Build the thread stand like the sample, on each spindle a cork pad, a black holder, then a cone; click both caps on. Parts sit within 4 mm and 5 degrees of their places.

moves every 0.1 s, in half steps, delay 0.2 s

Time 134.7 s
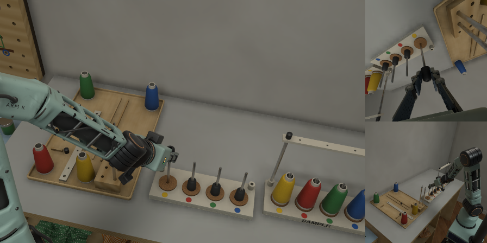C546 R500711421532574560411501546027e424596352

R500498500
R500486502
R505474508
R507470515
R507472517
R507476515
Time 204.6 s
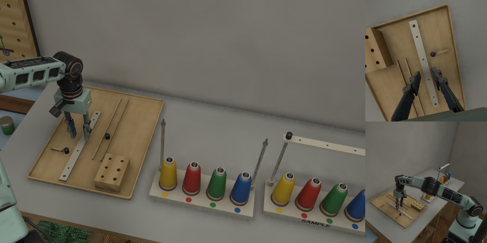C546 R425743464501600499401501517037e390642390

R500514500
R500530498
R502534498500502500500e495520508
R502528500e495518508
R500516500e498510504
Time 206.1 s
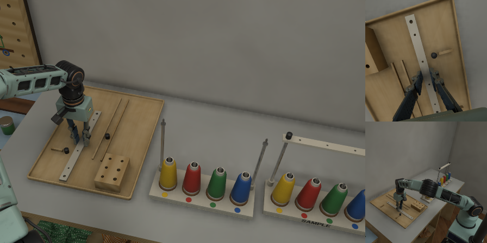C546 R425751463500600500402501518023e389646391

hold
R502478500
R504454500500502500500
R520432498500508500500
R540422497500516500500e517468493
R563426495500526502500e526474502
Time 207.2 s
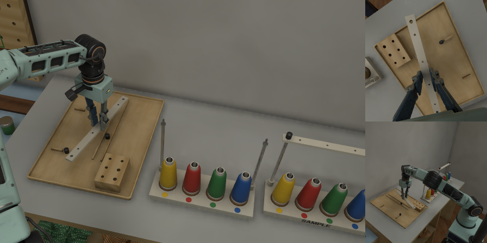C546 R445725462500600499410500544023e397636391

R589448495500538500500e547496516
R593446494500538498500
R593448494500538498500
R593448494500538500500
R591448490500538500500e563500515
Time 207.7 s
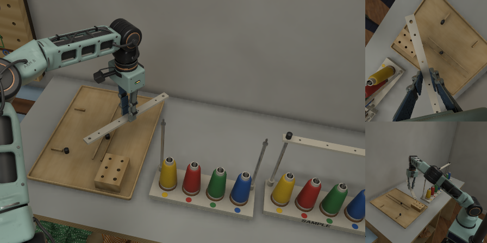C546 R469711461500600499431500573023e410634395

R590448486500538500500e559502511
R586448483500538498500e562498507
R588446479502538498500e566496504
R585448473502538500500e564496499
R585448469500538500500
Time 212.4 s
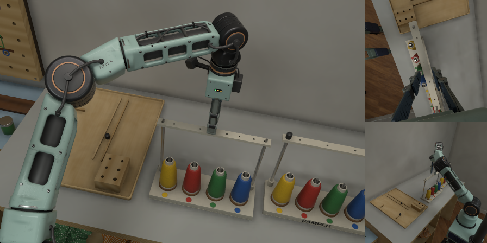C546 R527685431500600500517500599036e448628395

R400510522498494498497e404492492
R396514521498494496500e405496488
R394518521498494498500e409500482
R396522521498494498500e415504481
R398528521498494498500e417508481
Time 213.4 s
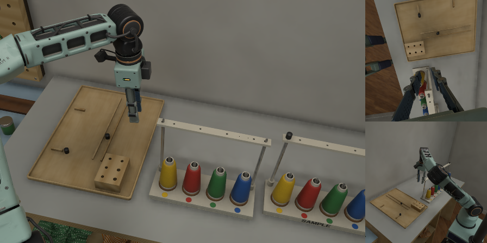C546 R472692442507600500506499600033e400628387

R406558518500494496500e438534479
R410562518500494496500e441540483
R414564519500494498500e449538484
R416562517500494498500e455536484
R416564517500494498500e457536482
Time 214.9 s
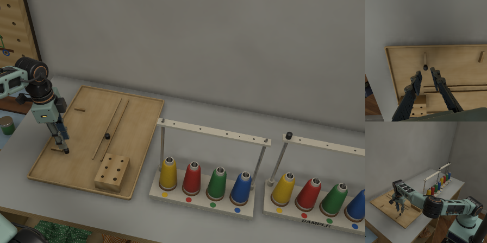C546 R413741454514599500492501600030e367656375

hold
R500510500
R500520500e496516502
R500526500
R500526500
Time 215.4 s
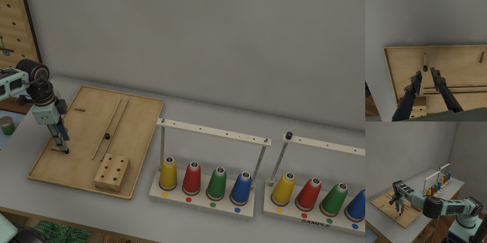C546 R413743454514599501492500600030e367656376

R500522500
R500516500
R500510500
R500506500
hold
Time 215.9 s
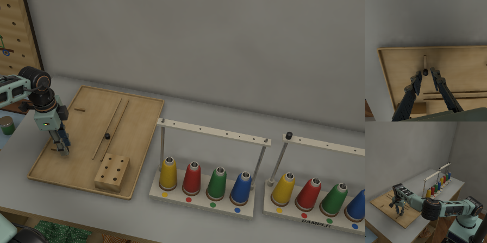C546 R413749454514599500492501600030e366660377

hold
R500500500500500500470
hold
hold
hold
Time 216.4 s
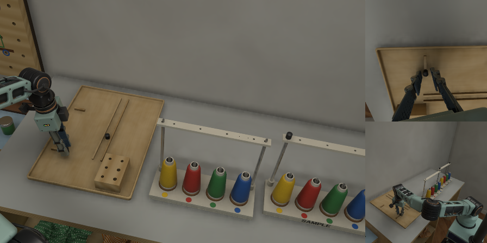C546 R413750454514599501492501600025e366660377

hold
hold
hold
hold
R500480500
R504456496
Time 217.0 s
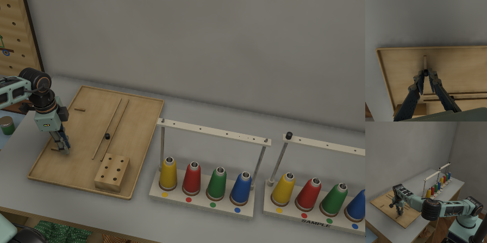C546 R413750454514599501492501600015e366660377

R523438488e503470490
R544432480500498500500
R560438473
R573448468500498500500
R581460465e522466506
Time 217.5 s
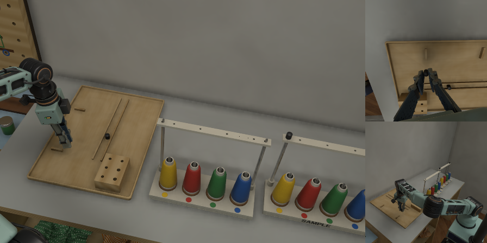C546 R420736451514599501491500600015e368650374

R586462461498498500500e523472510
R588464459498498500500e527470512
R592462460498498500500e533466513
R592464460500496498500e537466513
R592464460e539468513
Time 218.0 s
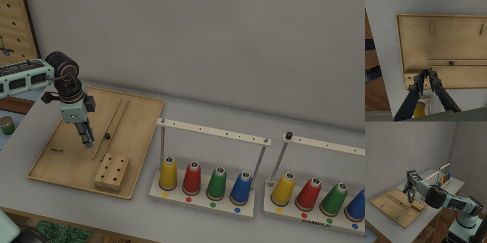C546 R441726442513599502490500599015e374642376

R592462460500498500500e543468518
R592462460498498500500
R590464459498498498500
R590464459500498498500
R590464459500498500500e557474517
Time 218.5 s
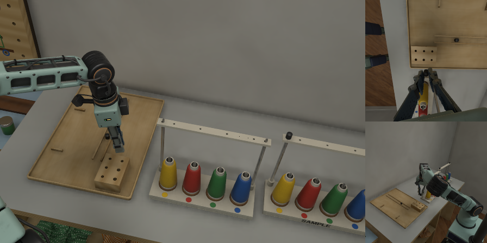C546 R469714430513599502487500599015e388631381

R594462460500496500500e561476519
R592464462e563476515
R593462464500498498500e567476514
R595462468500498498500e573480514
R597462474498496498500e577484515
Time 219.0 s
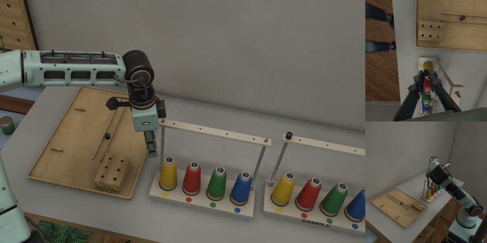C546 R491705420513599502484500599015e402624385

R598462482e583490515
R597464490500498500500e585494515
R600462498502498500500e591500514
R602462505502496498500e593506512
R599464512e593512510
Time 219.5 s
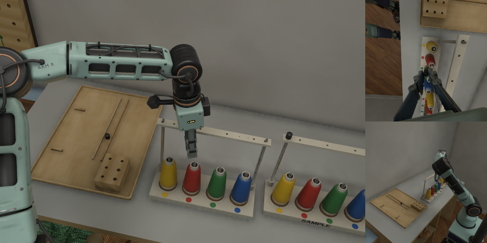C546 R518695414513599502482501598015e424621389

R597466518500498498500e598518506
R596468524502498498500e604524503
R592468528502496498500e605528495
R582470525e599528490
R570478522502498498500
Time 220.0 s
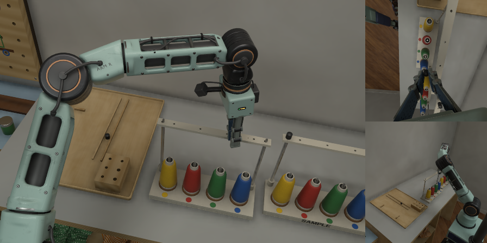C546 R545685418513599502480501598015e452625392

R558484521
R553488519
R543500514502498500500
R529512509
R514510505
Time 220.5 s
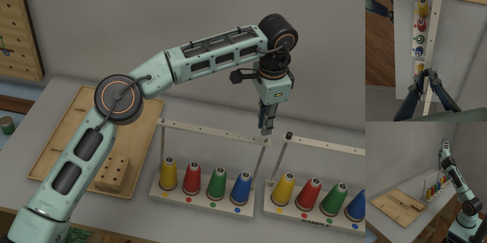C546 R563679424514599502478501598015e477633387

hold
hold
hold
R494508496
R489518493
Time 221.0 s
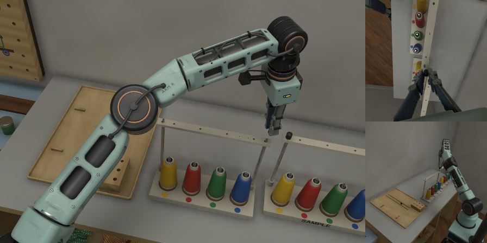C546 R567681425513599503477500597015e483636385

R490522495
R496522498
R500520500
R498516500
R498508500
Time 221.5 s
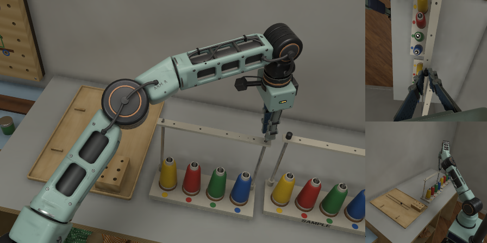C546 R566685424514599503477500597015e478635388

hold
R502500500
hold
hold
hold
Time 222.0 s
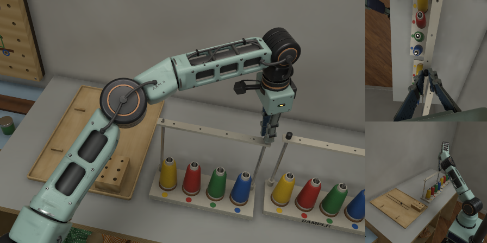C546 R566687424513599503477500597015e477635388

R500504500
R500508500
R500510500
R500510500
R498512500
R500516502
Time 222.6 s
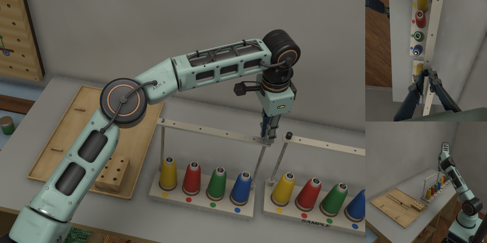C546 R566688424514599503477500597015e477636389

R500522502
R500526502
R502502502500500500500
hold
hold
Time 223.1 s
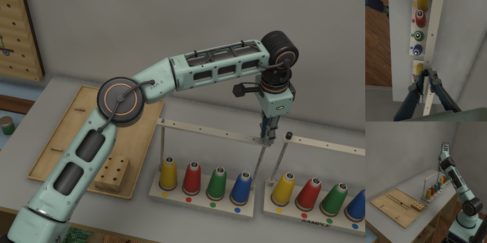C546 R566689424515599504477500597015e476635389

hold
hold
hold
R500502502500500502500
R498500502
R500498500
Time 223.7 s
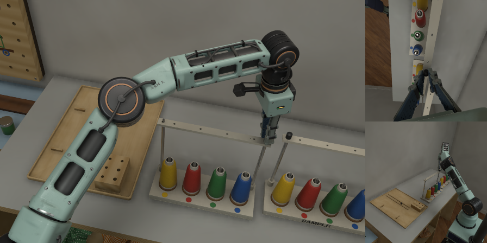C546 R566689424514599503477500597015e476635389

R498496500
hold
R500498500
hold
hold
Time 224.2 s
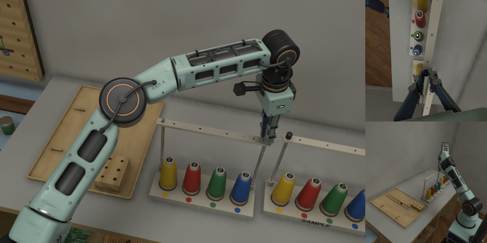C546 R566688424514599503477500597015e476635389

hold
R498502500
R500504500500500500513
R500504500
hold
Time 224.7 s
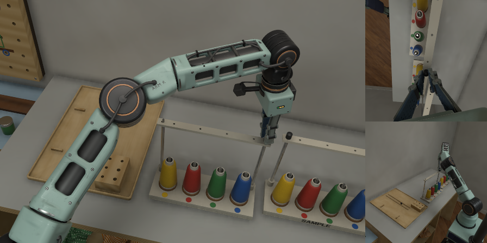C546 R566689424514599503477500597015e476635389

hold
hold
hold
R500476500
R496454504
R476448518500502498500
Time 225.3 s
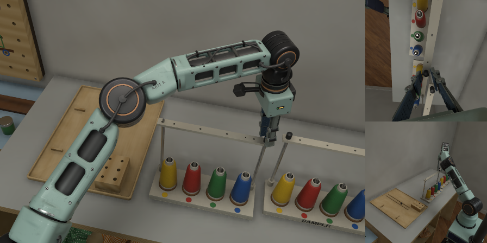C546 R566689424514599503477500597028e476635389

R455460538500504496500
R437488555500506496500
R431518558500508496500e425500536
R425536560501508494500
R419542559501508494500
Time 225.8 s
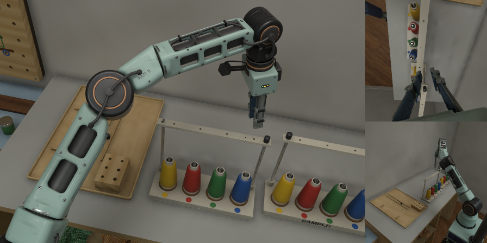C546 R555680433516599503481500598028e470632390

R415542555501508494500
R413544551501510494500e407512526
R412542547501510494500e410516522
R408544542501508494500e410518516
R409542536499508494500
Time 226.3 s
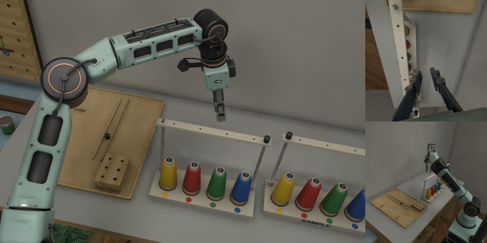C546 R532692448522597503489500599028e446633398

R407544534499508494500
R403544530501508494500
R401544526501508494500e416526501
R404542524498508496500e422534499
R403544528498508496500
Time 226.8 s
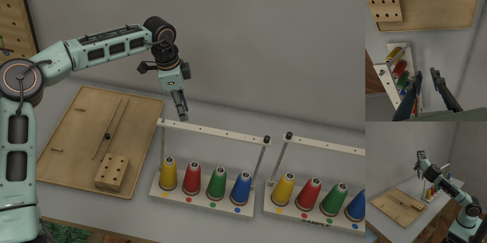C546 R506704457529596501497500600028e421638400

R405542526501508494500
R404544524501508494500
R404542524499508494500e441540491
R405542526499508494500e447544491
R403544526498508496500e451544490
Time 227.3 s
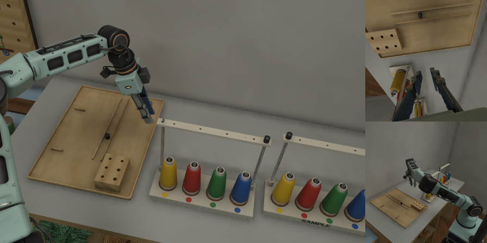C546 R480715463534594499504500600028e401646398

R406544524500508496500e457542490
R412546523500508496500e464542493
R420550521498508496500
R434556519498506496500
R449562514500504498500
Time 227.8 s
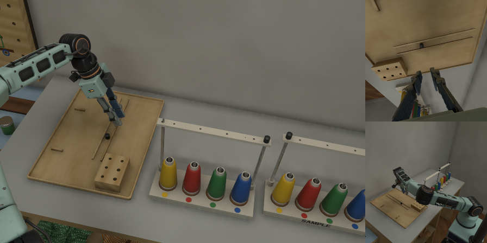C546 R454728470539592495512500599028e388658396

R469552507
R488536503500500500500
R496518502
hold
R500500500
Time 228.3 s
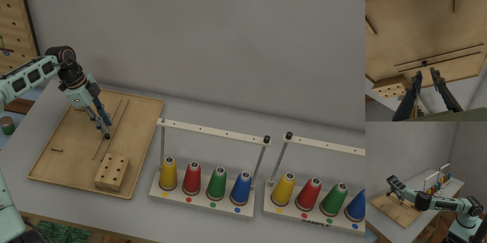C546 R444741472541591493515501599028e384668396

hold
R500502500
R500512500
R500524500
R500530500e498522502
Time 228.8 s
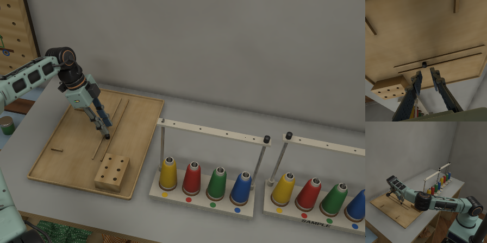C546 R444741472540591494515500599028e384668396

R500528500
R500524500
R500520500
R500514500
hold
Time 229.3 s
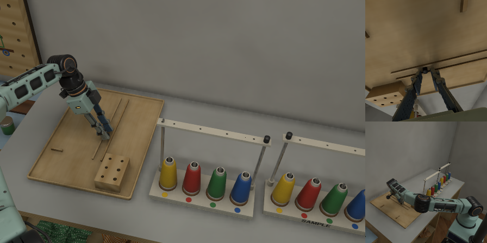C546 R444749472540591493515501599028e384672396

hold
hold
R500498500500500500472
hold
hold
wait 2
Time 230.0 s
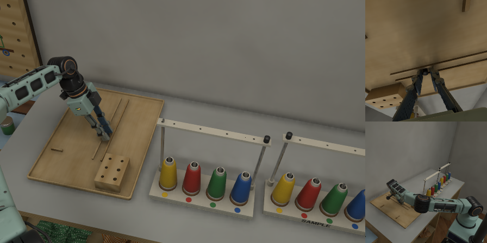C546 R444750472540591493515501599020e384673396

hold
hold
hold
R500482500
R500458500
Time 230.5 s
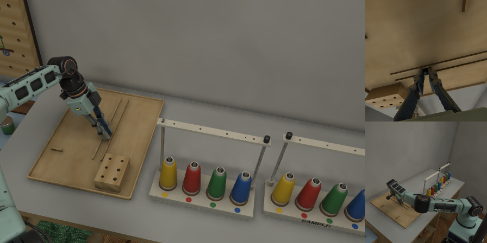C546 R444750472540591493515501599015e384673396

R504430496
R511410491500496500500e497454490
R519402486500494500500e495450486
R530406478500492500500e497446484
R538410473498488500500e500444482
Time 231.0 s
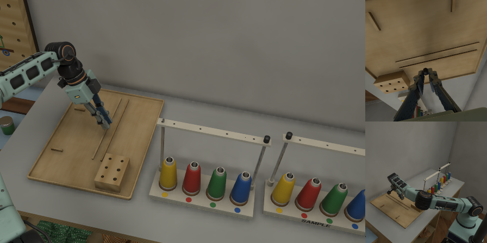C546 R446733471540591495513500599015e384665395

R545414468498486500500e502444480
R553420464500484500500e502444478
R560428461500482500500e504442476
R564434455498482498500
R566438453498480498500
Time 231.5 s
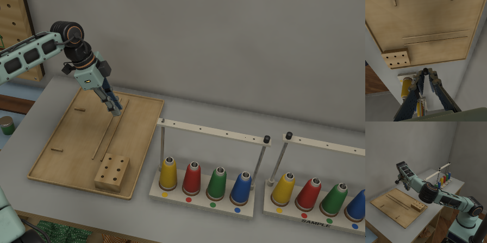C546 R458709463540592501500500600015e384649389

R568440454500478500500
R570442452500478500500
R570444452498480500500e526446476
R566446453498480498500e528452478
R560452461500482498500e528456478
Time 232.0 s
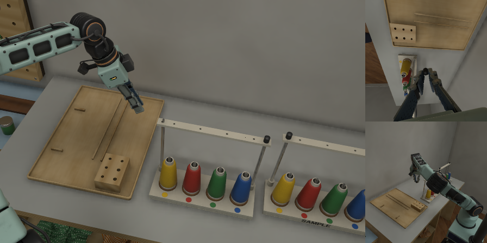C546 R477692450539592508480500598015e388632382

R551458466500484500500
R543468470500488500500
R541476471500488500500
R532490479498490500500
R521502486498494498500
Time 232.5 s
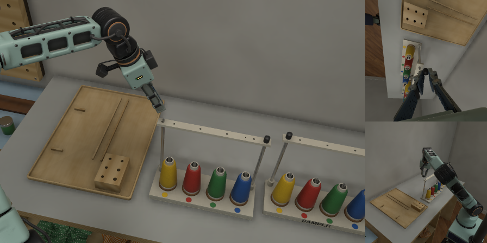C546 R492681441538591514465500594015e396619376

R510506495500498498500
hold
hold
hold
R492508497
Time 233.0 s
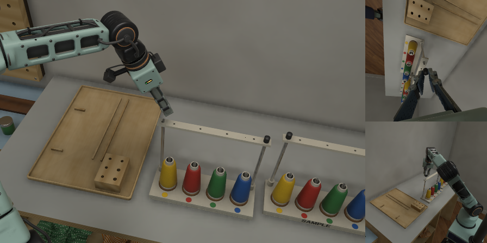C546 R496681438538591515461500592015e399616374

R488516495
R490520495
R496522498
R500520500
R500514500
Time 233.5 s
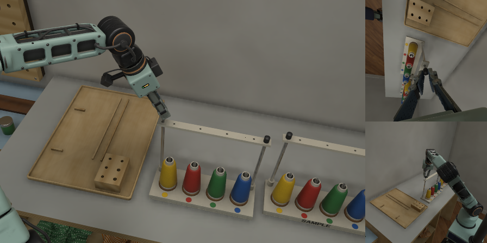C546 R494684437538591515461500592015e398617373

R500508500
hold
R500500500
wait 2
R500504500
R500508500e497506506
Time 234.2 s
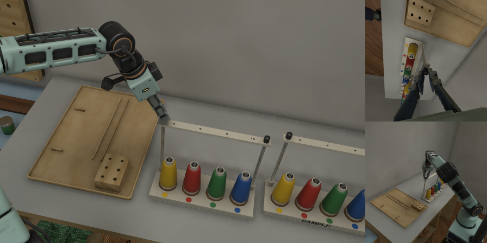C546 R494687437538591515461500592015e398617374

R500510500e496506506
R500510500e498504504
R498514500
R498518500
R498522500
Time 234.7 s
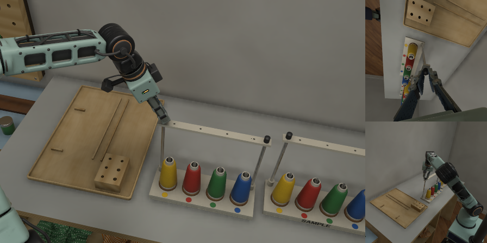C546 R494688437538591516461500592015e397618375

R498526500
R502500502500500500500
R500500502498500502500
hold
hold
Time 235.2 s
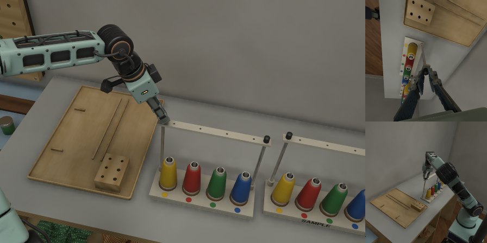C546 R494688437539591516461500592015e396618374

hold
hold
R498498498500500502500
R498494498
hold
hold
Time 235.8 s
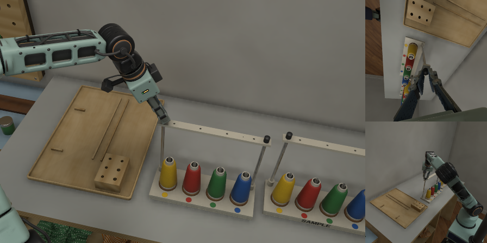C546 R494688437538591515461500592015e397617374

hold
R500502500
R500504500500500500513
R500504500
hold
hold
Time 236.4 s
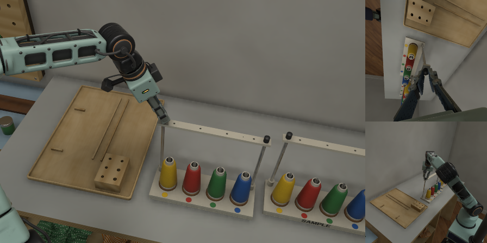C546 R494688437538591515461500592016e397618374

hold
hold
R500482500
R500464498500500500508
R497452488
R496452478500500500522
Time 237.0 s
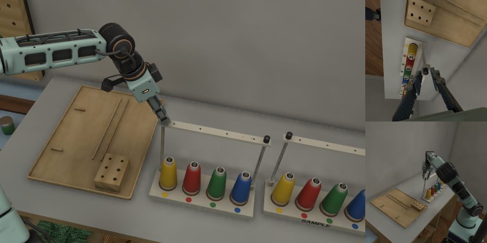C546 R494687437538591515461500592028e397617374

R491464461
R490476447500500500524e481486464
R487484439e477488462
R487488435498500500527e475490458
R488492431e475492458
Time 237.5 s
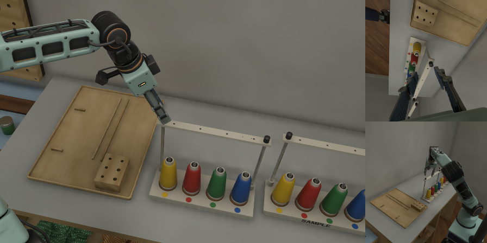C546 R492676429538591516461500592056e395613366

R487492435498500502516e475494460
R490494451e480498470
R493496467e487500483
hold
R498500496
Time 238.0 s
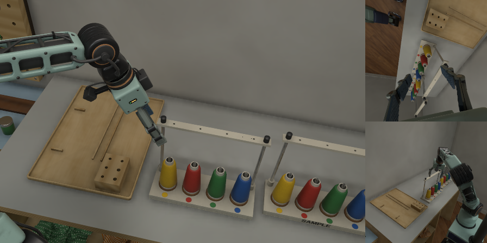C546 R489673412537591516461500592090e389611355

R500500500500500500500
hold
R500500500
hold
hold
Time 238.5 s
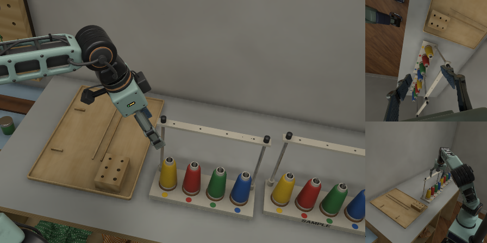C546 R489673410537591516461500592090e388611354

hold
hold
hold
hold
hold
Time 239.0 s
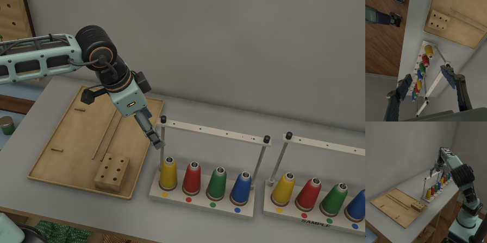C546 R489673410537591516461500592090e388611354

hold
hold
hold
hold
hold
